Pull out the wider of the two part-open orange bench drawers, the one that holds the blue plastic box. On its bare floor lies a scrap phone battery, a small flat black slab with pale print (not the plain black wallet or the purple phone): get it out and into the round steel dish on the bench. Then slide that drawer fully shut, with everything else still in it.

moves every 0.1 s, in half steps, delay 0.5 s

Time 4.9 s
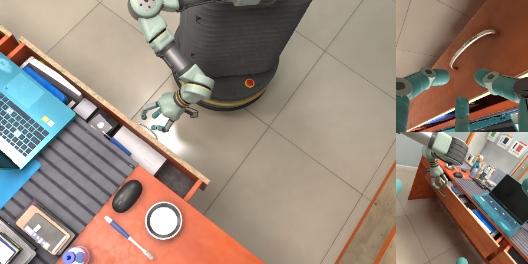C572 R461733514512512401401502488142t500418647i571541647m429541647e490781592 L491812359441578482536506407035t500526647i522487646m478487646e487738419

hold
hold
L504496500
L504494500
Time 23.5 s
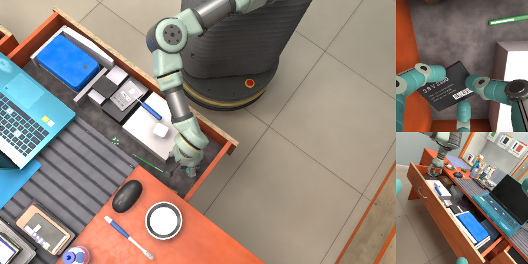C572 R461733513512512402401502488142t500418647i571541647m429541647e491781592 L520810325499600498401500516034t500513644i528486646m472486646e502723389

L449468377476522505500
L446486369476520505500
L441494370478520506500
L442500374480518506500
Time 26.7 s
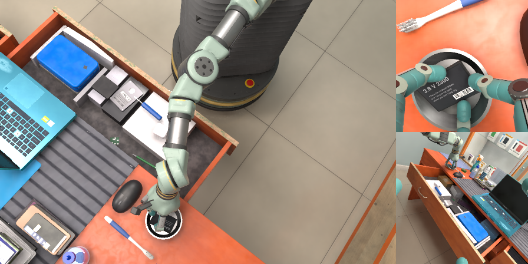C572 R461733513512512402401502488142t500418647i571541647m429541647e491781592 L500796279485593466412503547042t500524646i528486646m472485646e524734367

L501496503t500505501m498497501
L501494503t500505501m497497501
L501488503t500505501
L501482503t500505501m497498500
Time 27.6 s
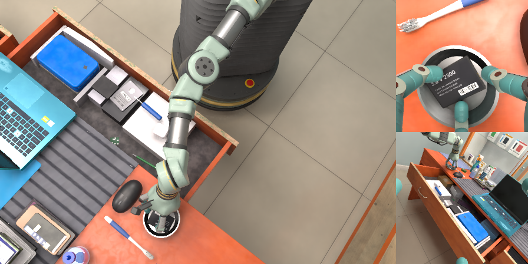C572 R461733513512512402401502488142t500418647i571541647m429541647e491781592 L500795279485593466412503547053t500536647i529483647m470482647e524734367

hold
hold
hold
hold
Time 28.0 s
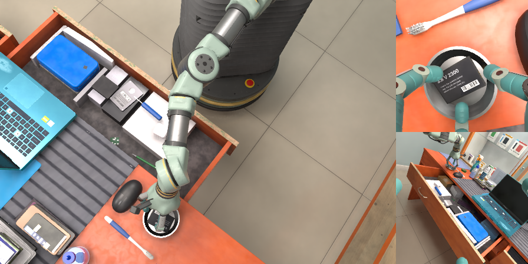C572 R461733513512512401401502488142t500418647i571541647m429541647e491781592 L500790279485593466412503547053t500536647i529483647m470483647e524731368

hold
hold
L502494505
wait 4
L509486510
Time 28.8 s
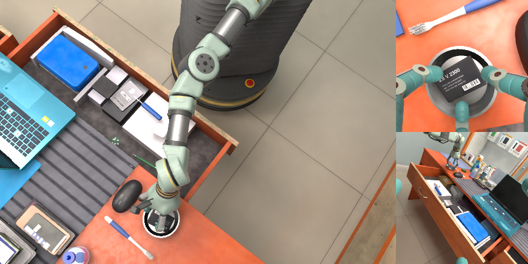C572 R461733513512512402401502488142t500418647i571541647m429541647e491781592 L500790279485593466412503547051t500534647i529483647m471483647e524731368

L514476519502496501500
L523470532504490506500
L531472544507480510500
L542480553512472512500
L553486558516464514500
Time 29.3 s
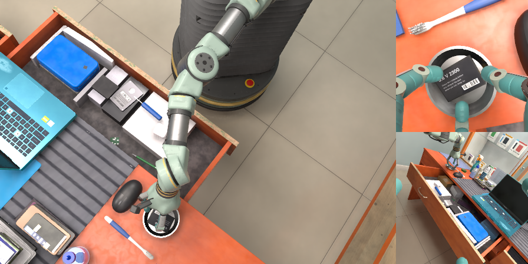C572 R461733513512512402401502488142t500418647i571541647m429541647e491781592 L500790279485593466412503547051t500534647i529483647m471483647e524730368

L563492560520460515500
L569498561521458516500
L572500564522456514500
L574502565522456514500
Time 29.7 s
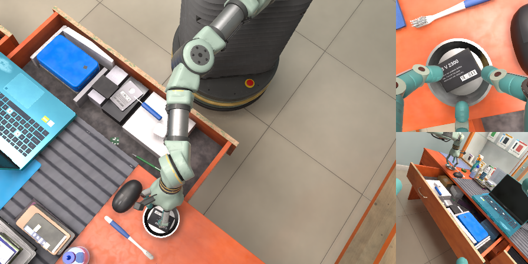C572 R461733513512512401401502488142t500418647i571541647m429541647e491781592 L503786283484593467409500542051t500534647i529483647m471483647e517723374

L573502567523456512500
L574504570523456512500
L574504571523456512500
L575506574523454512500
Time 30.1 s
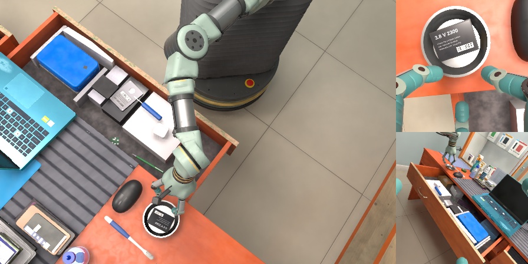C572 R461733513512512402401502488142t500418647i571541647m429541647e491781592 L512786292483595472403489521051t500534647i529483647m471483647e515716378

L574506576523454512500
L573508578524454510500
L571510581522454510500
L572510584522454510500
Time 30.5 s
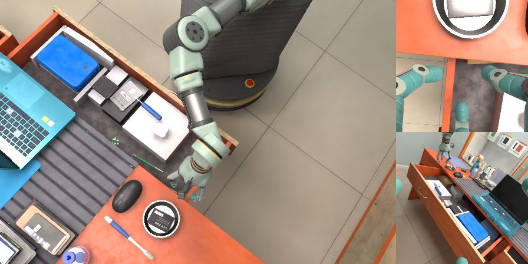C572 R461733513512512402401502488142t500418647i571541647m429541647e491781592 L523787302482596480402481496051t500534647i529483647m471483647e514711380

L569512587522454510500
L566512588519454511500
L566512590519454511500
L560512592517452512500
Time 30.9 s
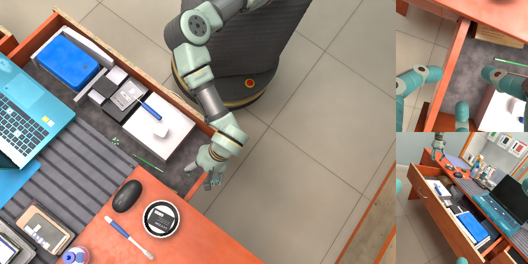C572 R461733513512512402401502488142t500418647i571541647m429541647e491781592 L534788314480597486407476470051t500534647i529483647m471483647e516707380

L558512593517452512500
L556512592515452511500
L553512589514452513500
L549514587513452515500
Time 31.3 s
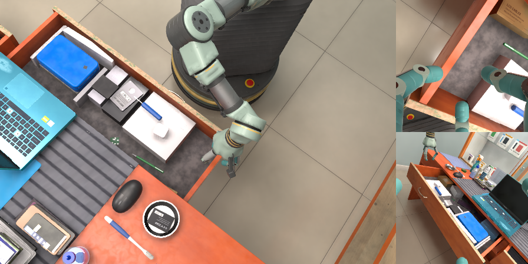C572 R461733513512512402401502488142t500418647i571541647m429541647e491781592 L545791327477597491419476446051t500534647i529483647m471483647e517704380

L543518582511452516500
L536522577511452516500
L530528566509452515500
L525534557508452517500
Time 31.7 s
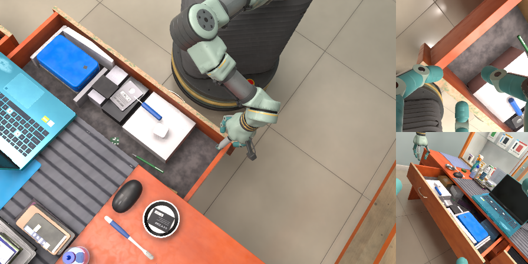C572 R461733513512512402401502488142t500418647i571541647m429541647e491781592 L553793341473596493437477426051t500534647i529483647m471483647e520702379

L519542547507454518500
L513546541506454520500
L508552532506454520500
L502556525506454520500
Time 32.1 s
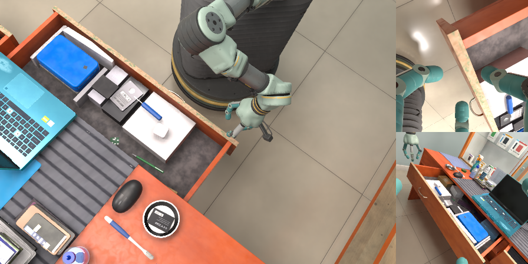C572 R461733513512512401401502488142t500418647i571541647m429541647e491781592 L560796353467594491460477411051t500534647i529483647m471483647e525701375

L500560520506454520500
L498560514506454522500
L496558509506454522500
L493552506505456524500
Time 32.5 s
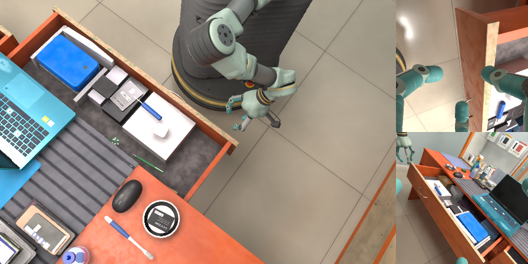C572 R461733513512512401401502488142t500418647i571541647m429541647e490781592 L562803360461591485486478403051t500534647i529483647m471483647e532705369

L489540500504462521500
L487528494503468519500
L482518486
L481514479
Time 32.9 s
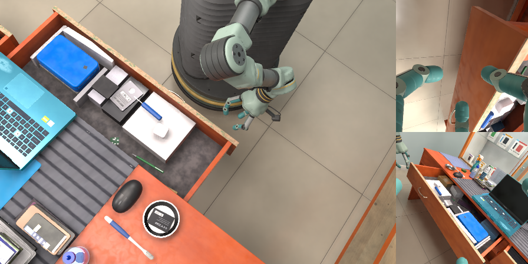C572 R461733513512512402401502488142t500418647i571541647m429541647e490781592 L562812363456587478513482403051t500534647i529483647m471483647e541713362

L484508482499496502500
L490504489
hold
hold
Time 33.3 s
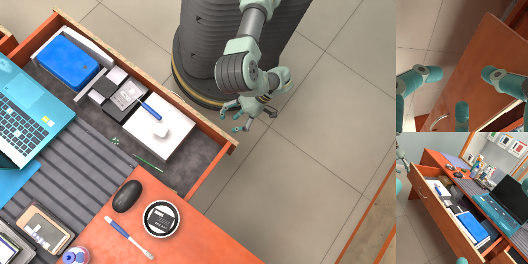C572 R461733513512512402401502488142t500418647i571541647m429541647e490781592 L559819362451582470535487407051t500534647i529483647m471483647e548718358

hold
hold
hold
L502498501
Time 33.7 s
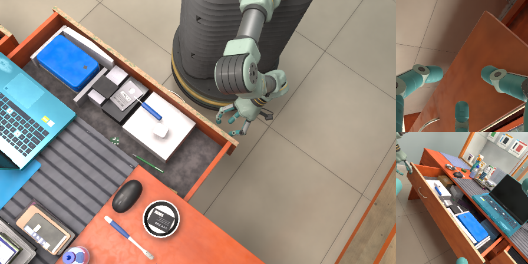C572 R461733513512512402401502488142t500418647i571541647m429541647e490781592 L557820360451581468537487408051t500534647i529483647m471483647e546718359

L501498498
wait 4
L493498490
L484498478
L472498464499500502500
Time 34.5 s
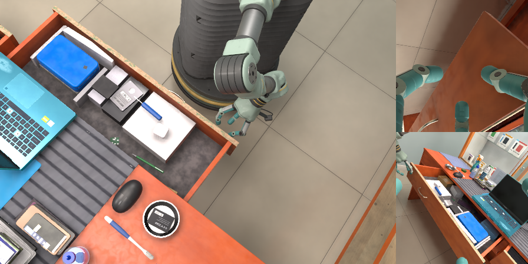C572 R461733513512512401401502488142t500418647i571541647m429541647e491781592 L557820359451581469537487408051t500534647i529483647m471483647e546719359

L465498454497500503500
L454496441496500505500
L440498423493502506500
L428498410490502507500t500506502e453492523
L422498403490502509500t500507503e455496522
L420498399490502509500t500508503e461500520
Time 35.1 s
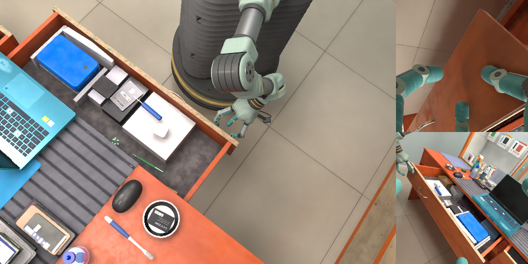C572 R461733513512512402401502488142t500418647i571541647m429541647e490781592 L555821356451582469537487408049t500531645i529483647m471483647e543718360

L420498399490502509500t500509503e464504517
L420498398488502508500e468512514
L422498398488502508500t500509503e470512513
L422498398488500508500t500509502e474518510
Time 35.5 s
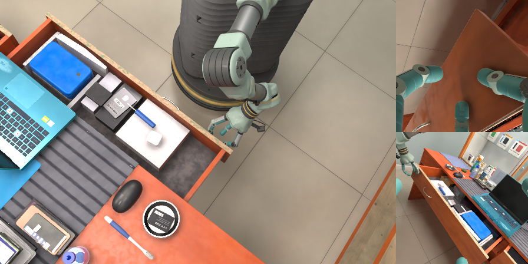C572 R461733514512512401401502488142t500418647i571541647m429541647e490781592 L548821345450580466538485409048t500529645i529483647m471483647e536717363

L423498401490500509500t500510502e480524506
L432498411490500507500e482522505
L440496423490502507500t500511502e488520503
L453496438
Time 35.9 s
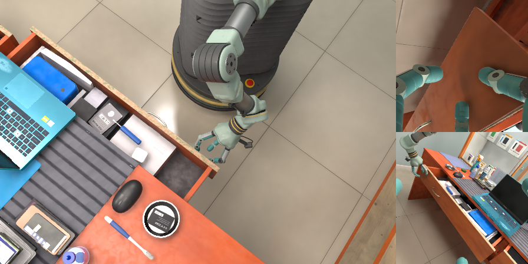C572 R461733514512512401401502488142t500418647i571541647m429541647e491781592 L536821331447576463538482409049t500531646i529483647m471483647e531718365

L464494452494500504500
L477494468
Lt500510502
hold
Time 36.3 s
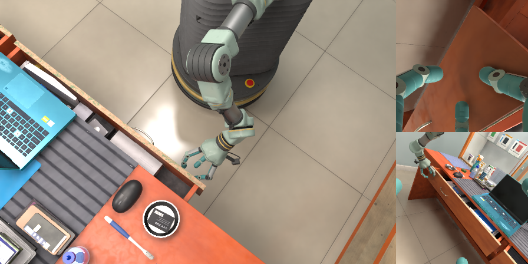C572 R461733514512512401401502488142t500418647i571541647m429541647e491781592 L525822317444572460539480410050t500532646i529483647m471483647e529721366

hold
Lt500509501
hold
hold
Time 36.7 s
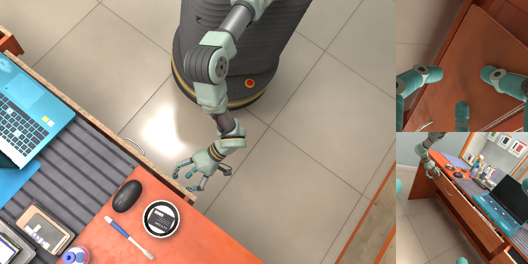C572 R461733513512512401401502488142t500418647i571541647m429541647e490781592 L520822310443571458539478411051t500533647i529483647m471483647e528723366

L498494495
L496494494
L497494492t500508502
L495496491
L495496491
L495496491
L495496491
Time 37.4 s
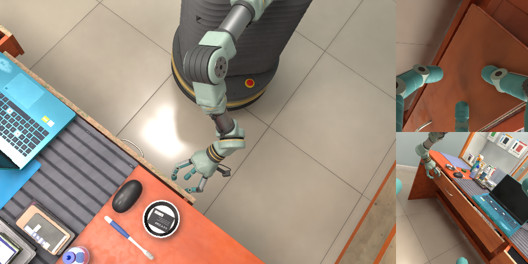C572 R461733513512512401401502488142t500418647i571541647m429541647e490781592 L520822309443571458539478411051t500534646i529483647m471483647e528723366

hold
L495496491
hold
L495496491t500508502
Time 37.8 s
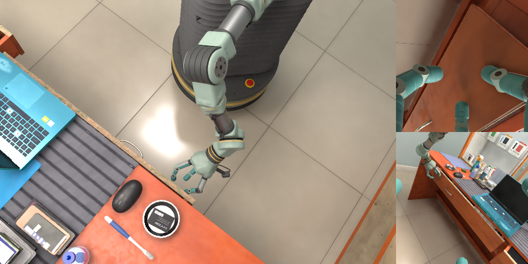C572 R461733514512512401401502488142t500418647i571541647m429541647e490781592 L519821309443570458539478411051t500534647i529483647m471483647e528723366

L495496491t500507502
L495496491t500507501
L495496491
L492496492
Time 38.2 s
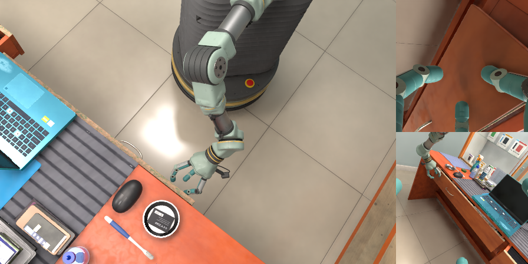C572 R461733514512512401401502488142t500418647i571541647m429541647e490781592 L519821308443570458539478411051t500534647i529483647m471483647e528723366

L492496492
L491496492
hold
L489496491
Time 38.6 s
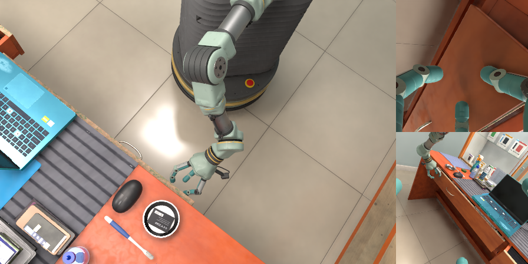C572 R461733514512512401401502488142t500418647i571541647m429541647e490781592 L519821307443570457540478411050t500532646i529483647m471483647e528724366

L489494491t500511503
L488494488
L499496502499502502500
hold
Lt500513504
Lt500512503
hold
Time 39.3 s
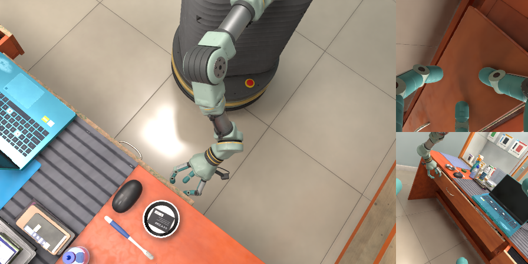C572 R461733514512512401401502488142t500418647i571541647m429541647e490781592 L519821307444571457540478411048t500530645i529483647m471483647e527724366

L498498495
L501496503499502502500
L510496513
L523490532
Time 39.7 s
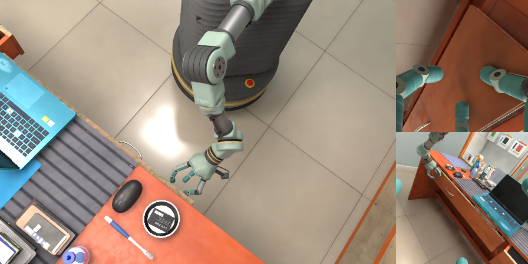C572 R461733514512512401401502488142t500418647i571541647m429541647e491781592 L518821308443571457540478411051t500533647i529483647m471483647e527724367

L539478550t500507501
L555462570t500506499i507496500m493496500
L562444582t500502498i509495500m491495500e513444506
L562436584t500501498e514436508
L554436576t500499499e516438509
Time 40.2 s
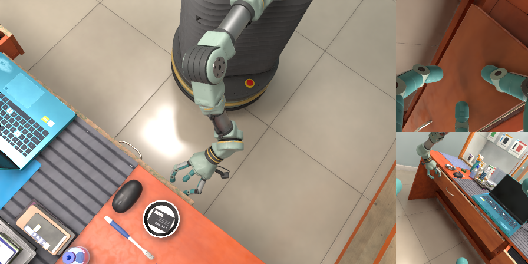C572 R461733513512512401401502488142t500418647i571541647m429541647e490781592 L519821308443570457540478411054t500538648i529483647m471483647e527723366

L541450557
L525468533t500499500
hold
hold
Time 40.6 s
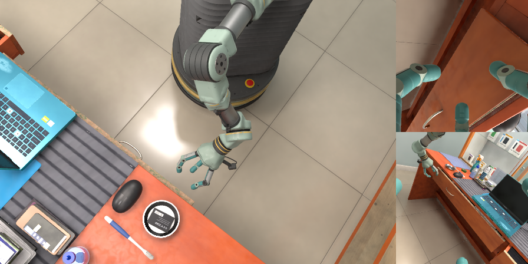C572 R461733513512512402401502488142t500418647i571541647m429541647e491781592 L527816318443570457539478411067t500545647i535480647m465480647e529716367

hold
L501496503
hold
hold
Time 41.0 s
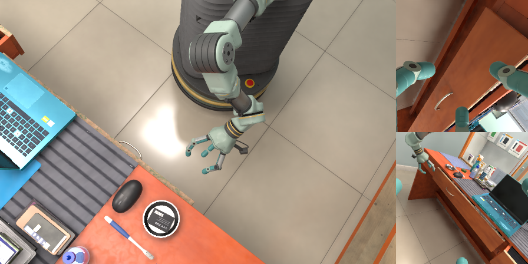C572 R461733514512512401401502488142t500418647i571541647m429541647e490781592 L533809327443570457539478411071t500544647i538478647m463478647e531710368

hold
hold
hold
hold
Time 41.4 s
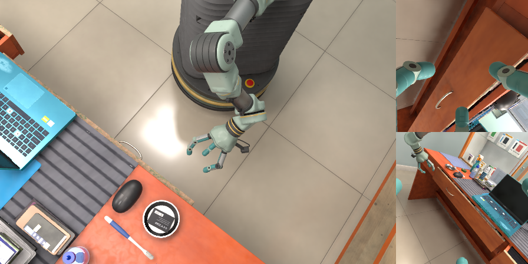C572 R461733513512512402401502488142t500418647i571541647m429541647e490781592 L533809327443570457539478411071t500544647i538478647m463478647e531710368

hold
hold
hold
hold
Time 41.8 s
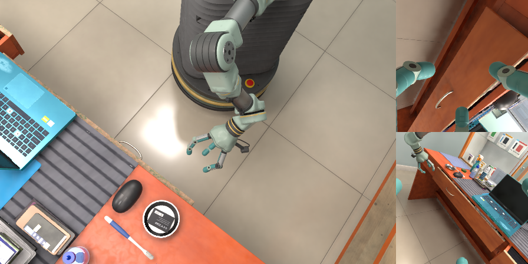C572 R461733513512512402401502488142t500418647i571541647m429541647e490781592 L533809327443570458539478411071t500544647i538478647m463478647e531710368

hold
hold
hold
hold
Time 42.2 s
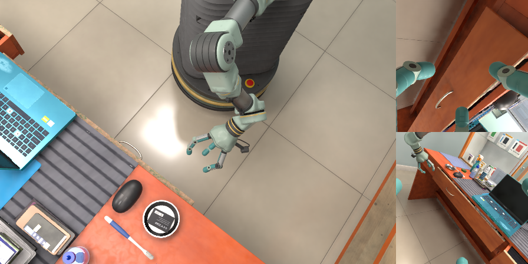C572 R461733513512512402401502488142t500418647i571541647m429541647e490781592 L533809327443570458539478411071t500544647i538478647m463478647e531710368

done
